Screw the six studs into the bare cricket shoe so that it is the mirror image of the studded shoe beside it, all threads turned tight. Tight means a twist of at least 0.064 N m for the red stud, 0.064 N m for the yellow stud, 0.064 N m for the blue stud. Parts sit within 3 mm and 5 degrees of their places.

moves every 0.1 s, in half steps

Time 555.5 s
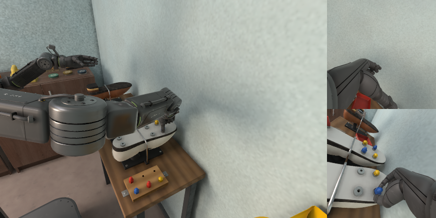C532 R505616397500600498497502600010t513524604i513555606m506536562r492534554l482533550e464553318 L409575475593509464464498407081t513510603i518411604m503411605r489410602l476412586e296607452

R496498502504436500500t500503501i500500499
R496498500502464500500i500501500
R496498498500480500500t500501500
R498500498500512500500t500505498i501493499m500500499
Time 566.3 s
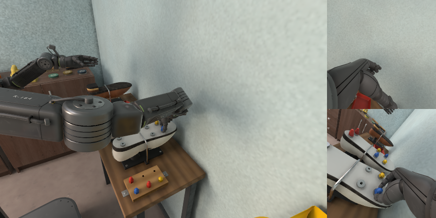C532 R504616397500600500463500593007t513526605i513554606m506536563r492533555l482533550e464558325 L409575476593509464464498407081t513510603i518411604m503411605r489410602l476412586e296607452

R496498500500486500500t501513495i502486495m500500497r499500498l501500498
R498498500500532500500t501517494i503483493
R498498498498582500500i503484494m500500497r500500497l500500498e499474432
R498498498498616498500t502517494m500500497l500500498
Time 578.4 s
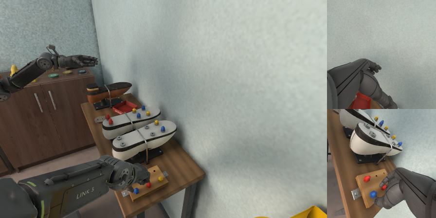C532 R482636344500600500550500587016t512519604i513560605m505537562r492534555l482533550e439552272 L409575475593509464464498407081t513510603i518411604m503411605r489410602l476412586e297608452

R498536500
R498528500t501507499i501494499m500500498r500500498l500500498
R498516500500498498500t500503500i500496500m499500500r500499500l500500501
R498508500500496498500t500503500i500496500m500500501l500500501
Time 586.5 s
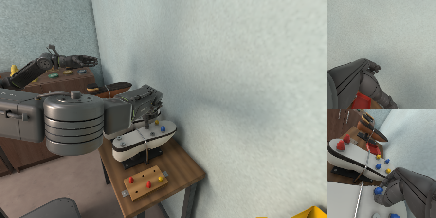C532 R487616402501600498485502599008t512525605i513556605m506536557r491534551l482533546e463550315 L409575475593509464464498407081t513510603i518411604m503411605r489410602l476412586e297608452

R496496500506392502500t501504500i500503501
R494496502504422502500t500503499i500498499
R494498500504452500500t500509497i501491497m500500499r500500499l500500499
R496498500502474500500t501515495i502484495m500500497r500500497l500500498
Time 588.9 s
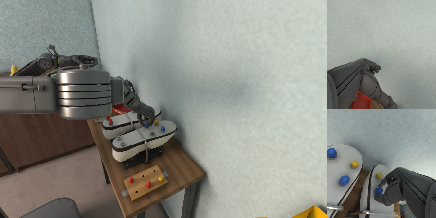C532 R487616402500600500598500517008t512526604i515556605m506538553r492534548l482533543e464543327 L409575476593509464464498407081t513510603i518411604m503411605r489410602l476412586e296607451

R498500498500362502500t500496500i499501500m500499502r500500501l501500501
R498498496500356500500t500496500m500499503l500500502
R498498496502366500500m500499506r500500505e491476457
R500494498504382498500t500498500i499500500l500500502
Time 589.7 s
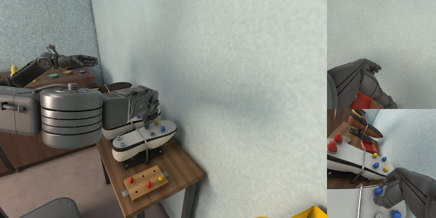C532 R487616402500600498498502600013t512522604i513557605m506536561r492534554l481533548e463546314 L409575476593509464464498407081t513510603i518411604m503411605r489410602l476412586e297608452

R496498498504372502500i500497500
R496496500506384502500i500497500
R494496502504418500500t500503500i500501500
R496496502504452500500
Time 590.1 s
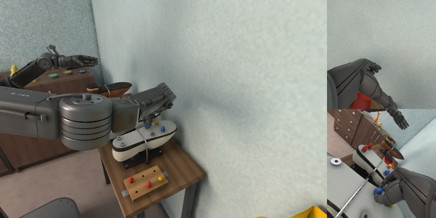C532 R487616402500600500444500583008t512526604i513556605m506536562r492534556l482532550e464555323 L409575476593509464464498407081t513510603i518411604m503411605r489410602l476412586e296607451

R496498500502476500500t500503500
R498500498500512500500t500501500i500497500
R498500498498564500500t501507498i501491498m500500499r500500498l500501499e498480452
R498500498498604498500t501513496i502485496m500500497r500500497l500500498
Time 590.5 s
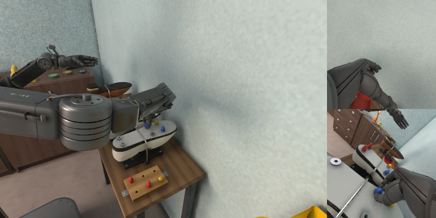C532 R487616402500600499454501589005t512527604i513553605m506536561r492534555l482533550e464555323 L409575476593509464464498407081t513510603i518411604m503411605r489410602l476412586e296607451

R496498498500624498500t502516494i503485494l501500498
R496496498502624498500t502514495i502486495m500500497r500500497l501500498e494440451 Le504500502
R496498500504618500500t502514495i502485495m500500497l501500498e496452472
R494498500504612500500r500500498l500500498e498482480
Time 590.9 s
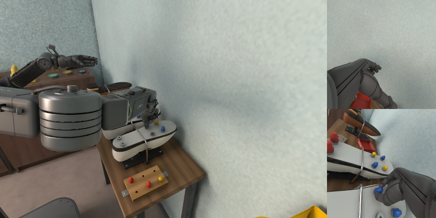C532 R487616402500600498519502598003t512529603i513553605m506537558r492534552l483533547e463547313 L409575476593509464464498407081t513510603i518411604m503411605r489410602l476412586e297608452

R494498500504612500500m500500497r500500498l500500498
R498496500504626498500r500500498l500500498
R500496500502640498500
R500496500502650496500t504512496i503483494m500500498r500501498l500501498e511518571
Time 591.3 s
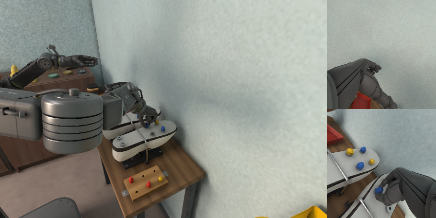C532 R487616402498600499577502564003t512529603i513553605m506536555r492533550l482533545e463548314 L409575475593509464464498407081t513510603i518411604m503411605r489410602l476412586e297608452

R500496500502644496500e511500595 Le500494500
R498496500500616496500e509484593
R498496500500582496500t501509497i502490497e504476579 Le502502502
R498496500498550498500t500503499i500498499m500500501
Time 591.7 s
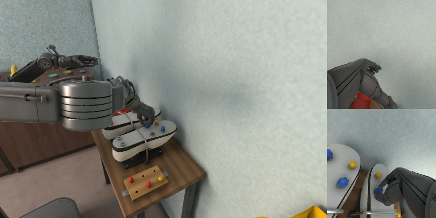C532 R487616402499600501599500512004t513528604i513552605m506537554r492534548l482534544e465548326 L409575476593509464464498407081t513510603i518411604m503411605r489410602l476412586e296607451

R498496498498530498500t500500499i500501500r500500501l500499501e499478534
Rt500499500i499502500
R498498498t501499500i500502500
Rt501498500i500503500
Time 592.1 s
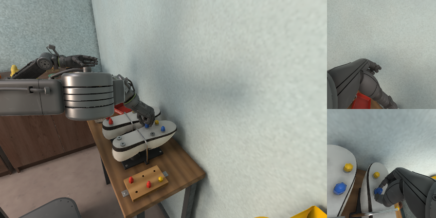C532 R487616402500600500600500499007t512526604i513555605m506537555r492534549l482533545e465545331 L409575476593509464464498407081t513510603i518411604m503411605r489410602l476412586e297608452

hold
Ri500501500
R498500498500498500500t500497500m500500503r500500502l500500501
R500500498500466500500m500500505r500500503e500486476
R500500498500422502500t500497501i500501500m499500505l500501503
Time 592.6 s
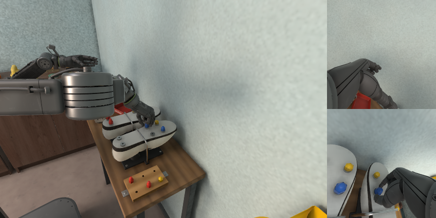C532 R487616402500600500600500499010t513524604i513557605m506536556r492534550l482533545e465545330 L409575476593509464464498407081t513510603i518411604m503411605r489410602l476412586e297608452

R498498498500382502500t500498501m499500504r499500503l500500503e496484419
R498498496500360500500t500498501
R496498496502360500500m500500502e491484431
R498498496502374500500r500500502l500500501
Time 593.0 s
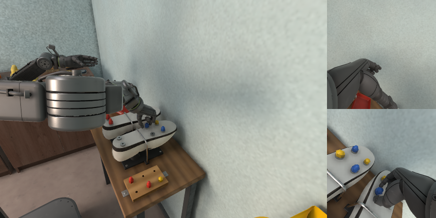C532 R487617402499600498577502564014t513521605i513558605m505536561r491534554l482533548e464542318 L409575475593509464464498407081t513510603i518411604m503411605r489410602l476412586e296607451

R500496500504386500500l501500501
R502494500504396498500l501500501e497498486
R504494502504400498500l500500501e501538490
R502494500504402498500l500500501e501570492 Le504500500
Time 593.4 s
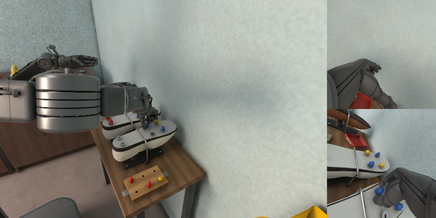C532 R487616402500600498526502596014t513520605i513558605m505536562r492534555l482533549e463541315 L409575476593509464464498407081t513510603i518411604m503411605r489410602l476412586e297608452

R502496500502392500500
R498496498502376502500t500502500i499501501
R496496500504378502500t500506500i500495501
R494496502506396502500
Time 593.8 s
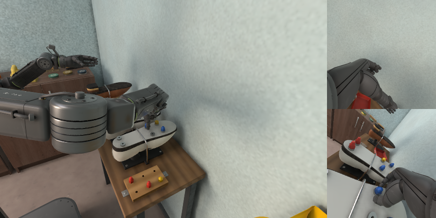C532 R488616402501600498465502594012t513522605i513558606m505536562r492534555l482533550e464553319 L409575475593509464464498407081t513510603i518411604m503411605r489410602l476412586e297608451

R494496502504428502500t500505500i500493500
R496498500502456500500t500502499i500495499
R496498500500476500500t501507498i501492497r500500499l500500499
R498498498500484500500t501514496i502486495m500500498r500500497l500500498
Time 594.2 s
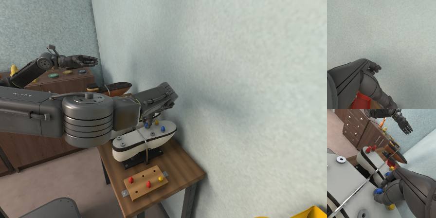C532 R487616402500600500437500578006t513526604i513552606m505536562r492534555l482533550e464556326 L409575476593509464464498407081t513510603i518411604m503411605r489410602l476412586e297608451

R498498500500518500500t502519494i503482493m500500497l501500498e501490490
R500500498500568498500l501501498
R498500498498610498500t501518493m500500497r500500498l501501498
R498498496500628498500r500500498
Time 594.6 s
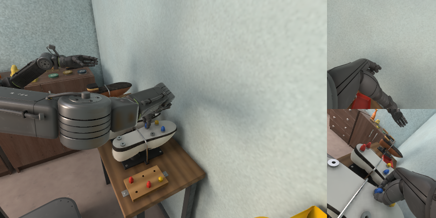C532 R487616402501600499458502591004t513528604i513551605m505536559r492534552l482533547e464553320 L409575476593509464464498407081t513510603i518411604m503411605r489410602l476412586e297608451

R498498498502628500500m500500497r500500498l500500498e494442447 Le500500502
R498500498504620500500t502516494r500500498l500500498
R496500498504614500500e497472482
R496500498504616500500m500500498r500500498l500500498
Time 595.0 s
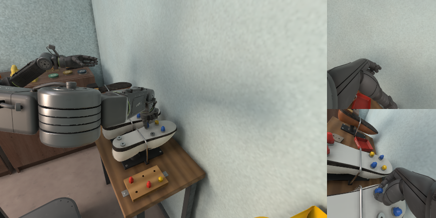C532 R487616402500600498517502598003t513528604i513552605m505537556r492534550l482534545e463545313 L409575476593509464464498407081t513510603i518411604m503411605r489410602l476412586e297608452

R498498498502628498500
R500498498502640496500
R500498500502650496500m500501498r500501499l500501499
R500498500502642494500e511508587
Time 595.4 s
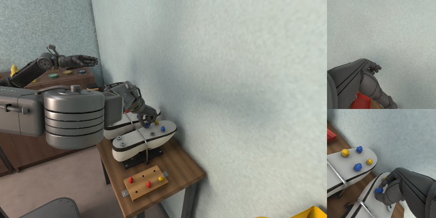C532 R487616402498600499582502557003t513529604i513552605m505537554r492534548l482534544e464548317 L409575476593509464464498407081t513510603i518411604m503411605r489410602l476412586e297608452

R498498498502618496500e509490591
R498498498500586496500t501508498i502489497e502474578
R498498498498554498500t500501500i500499500m500499501r500499500l500499500
R498498498498522498500t500499500i500501500e499476534
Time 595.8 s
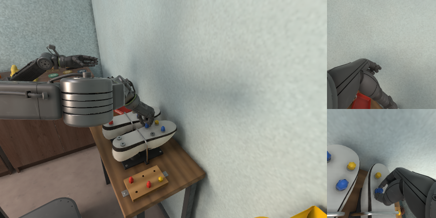C532 R487616402500600501600500504005t513528604i513553606m505537553r492535548l482534543e465546329 L409575476593509464464498407081t513510603i518411604m503411605r489410602l476412586e297608452

R498498496498492500500t500499500i500502500e499478510
R498498496500456500500t500498500i500502500
R498500496500414500500t500498500i500502500
R498498498500378500500t500495500i500504500m500500502r500500503l500500502
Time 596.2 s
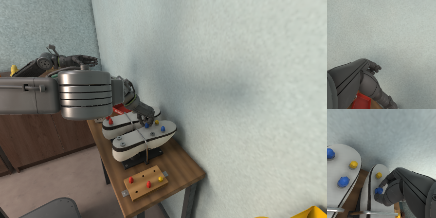C532 R487616402500600500599500513007t513526604i513555606m506537554r492534548l482534543e464543326 L409575476593509464464498407081t513510603i518411604m503411605r489410602l476412586e296607451

R498498496500358500500i500503500
R498498498500356500500m500500505r500499503l501499505e491484437
R500496498502370500500t500498500m500500505r500501504
R502494500504386498500m500500505r500500503
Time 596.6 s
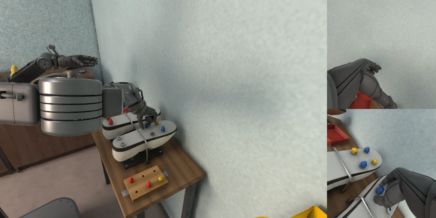C532 R486617402499600497557503582013t512522604i513558606m506536558r492533552l482533547e463541315 L409575475593509464464498407081t513510603i518411604m503411605r489410602l476412586e296608451

R504494502506396498500m500500504r500501503l500500502e499528486
R504494502504394498500m500500502r500500502e501566492 Le502502500
R502496500504390500500t500501500i500497499l500500501
R500496498504378502500t500504500i500493499l500500501
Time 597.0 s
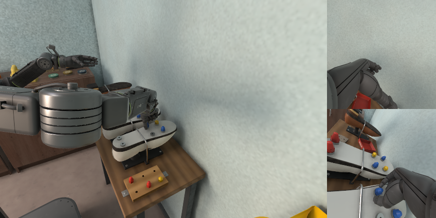C532 R487616402501600498503502600014t512521604i513558606m506536562r492534555l482533549e463548314 L409575476593509464464498407081t513510603i518411604m503411605r489410602l476412586e297608451

R496496500504370502500i500494500
R496496502504390502500t500504500i500501500
R494496502504426502500t500504500i500501500
R496496500504460500500
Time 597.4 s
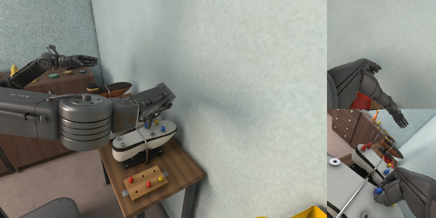C532 R487616402500600499445500583008t513525604i513556605m506536562r492534555l482533550e464555323 L409575476593509464464498407081t513510603i518411604m503411605r489410602l476412586e297608451

R496498498502480500500t500501500
R498498498500522498500t500503499i500495499e501490486
R498500500498572500500t501509497i501489497m500500498r500500498l500501498
R498500498498612498500t502515495i503483495m500500497l501500498
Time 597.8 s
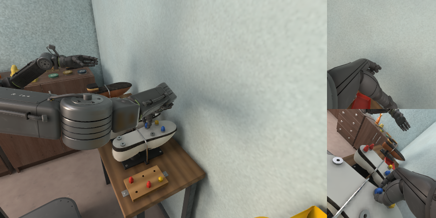C532 R487616402500600499449501586005t512527604i513553605m506536562r492534555l482533550e464555322 L409575476593509464464498407081t513510603i518411604m503411605r489410602l476412586e297608451

R496498498500626500500t502516494i503485494r500500497e493450431
R496498498502624498500i502485495m500500497l501500498
R496498500504616500500i502484494m500500497r500500498
R494498500504612500500r500500498l500500498
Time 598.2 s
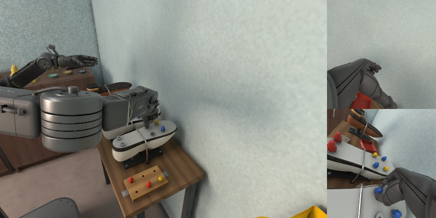C532 R487617402501600498515502599003t512529603i513553605m506536558r492534552l483533547e463546313 L409575475593509464464498407081t513510603i518411604m503411605r489410602l476412586e296607451

R494498500504614500500t502514495m500500497r500500498l500500498
R496498500504628498500
R498496500502640496500t504513495m500500497r500500498l500501498
R500496500502650496500e510522575
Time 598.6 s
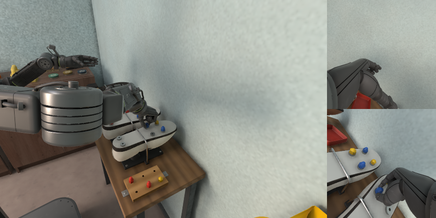C532 R487617402499600499573502569003t511529603i514553605m506536555r492534550l482533545e463546315 L409575476593509464464498407081t513510603i518411604m503411605r489410602l476412586e297608451

R500496500502638496500e511506591
R498496500500610496500m500501499r499501498l500501499e505488591 Le502498502
R498496500500576496500t502508498i501491497r500500499e502478574 Le502498504
R498496500498546498500t500501500i500499500m500500501r500500501l500500501
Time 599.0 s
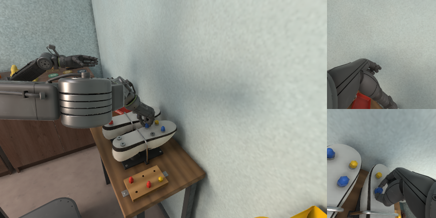C532 R487616402500600501599500510004t512528603i514552605m506537553r492534548l482534544e465545328 L409575476593509464464498407081t513510603i518411604m503411605r489410602l476412586e296607451

R498498498498526500500t500499500i500501500m500499501l500499501e499486536
Ri500502500r500500501 Le502500504
Rt501499500i500503500
Rt501498500
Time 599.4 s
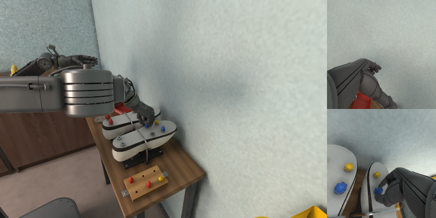C532 R487616402500600500600500499007t511527604i514555605m506536554r492534549l482534545e464544331 L409575476593509464464498407081t513510603i518411604m503411605r489410602l476412586e296607452

Ri500502500
Ri500501500
R500498498500496500500t500497500i499500500m500500504r500500502l500500501
R498498498500462500500t500497500i499501500m500500505l500500503e500492476
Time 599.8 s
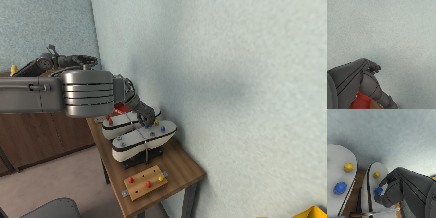C532 R487616402500600500600500499009t512524604i514557605m506536555r492534550l482534545e464544331 L409575476593509464464498407081t513510603i518411604m503411605r489410602l476412586e296607452

R498498498500418500500t500497500m500500505r500501504
R498498498500382500500t500498501m500500505r500500503l500500501e496488419
R498498496502366500500r499500503l500500501
R498498496502364500500r500499503l501499503
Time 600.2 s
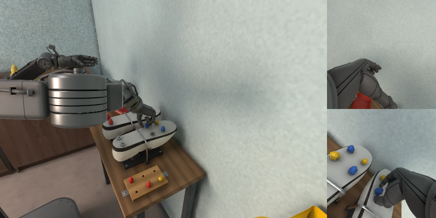C532 R487616402499600499587501549013t512521604i513558605m506536561r492534554l482533547e464542321 L409575476593509464464498407081t513510603i518411604m503411605r489410602l476412586e296607452

R498498496502370500500r500500502l500500501e492492449
R500498500502378500500r500500501l500500501
R502496502504388498500l500500501e497514484
R504494502504394498500e501552488
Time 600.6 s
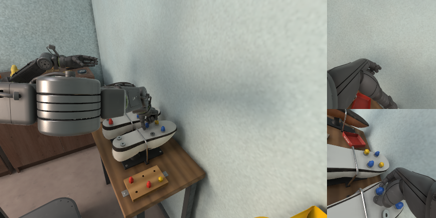C532 R487617402500600498529502596013t512521605i513558605m506536562r492534555l482533549e463541315 L409575476593509464464498407081t513510603i518411604m503411605r489410602l476412586e296607452

R502494502504390500500
R500496498504376500500
R498496500504364502500
R496496502506358502500e508544599
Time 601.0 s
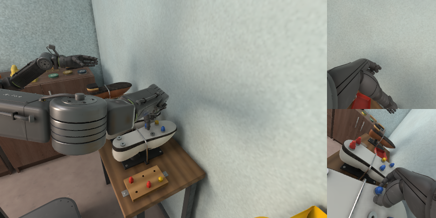C532 R488617401501600498464502593013t512521605i513558605m506536562r492534555l482533550e464552317 L409575475593509464464498407081t513510603i518411604m503411605r489410602l476412586e297608452

R494496504506386502500
R494496504504430502500
hold
R496498498500490500500t501502500
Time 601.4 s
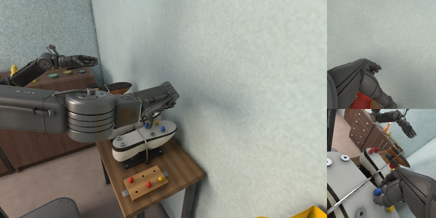C532 R487616402500600500430500572013t512521605i513558605m506536562r492534555l482533550e464555328 L409575476593509464464498407081t513510603i518411604m503411605r489410602l476412586e296607452

Rt501506500i500496500
hold
Rt500506500i500496500
Rt500501500i500496500
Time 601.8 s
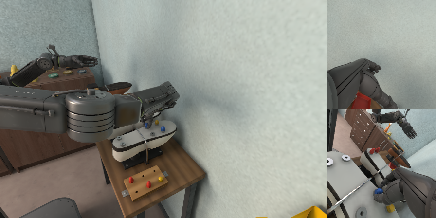C532 R487616402500600500430500571007t513526605i513554605m506536562r492534555l482533550e464555329 L409575475593509464464498407081t513510603i518411604m503411605r489410602l476412586e296607452

Ri500496500
Ri500496500
Rt500503499
Rt501515495i502489496m500501499r500500499l500500499
Rt503526490i504479491m500500498r500500497l501500498
R498498498500502500500t503531486i505474486m500500497
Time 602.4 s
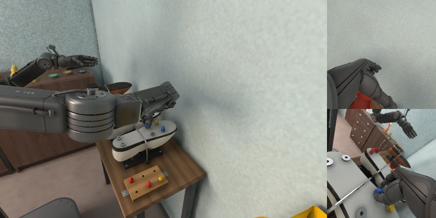C532 R487616402500600500430500571004t513527604i513550605m506537561r492534554l482533549e464555329 L409575475593509464464498407081t513510603i518411604m503411605r489410602l476412586e296607452

R498498498500532498500l501500498
R498498498498576498500i505474486m500500497r500500498l501500498e501480440
R498498498500612498500r500500498
R500498498500632500500m500500497r500500498l500500498
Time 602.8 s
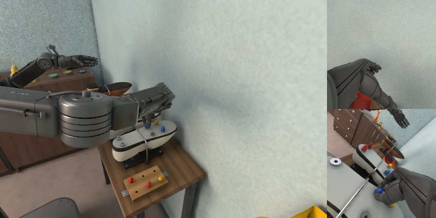C532 R487616402501600498455502589003t511528604i514550605m506536558r492534552l483533547e464553321 L409575476593509464464498407081t513510603i518411604m503411605r489410602l476412586e296608452

R500498498504632500500e492440443 Le504500500
R498498498504624500500t507528487m500500497r500500498l500500498e494436467
R496500498504614500500e496464478
R496500498504616500500e499508486
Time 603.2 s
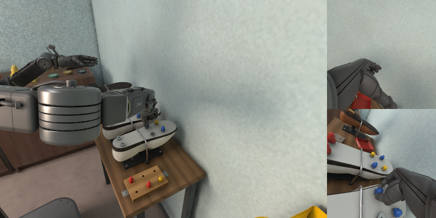C532 R487616402500600498523502597003t511528604i514551605m506536555r492534550l482533545e463544314 L409575476593509464464498407081t513510603i518411604m503411605r489410602l476412586e296608452

R498500498502624498500m500501498r500501498l500501499
R500498498502636496500e504526528
R502498498502642496500e510514559
R502498498502630494500
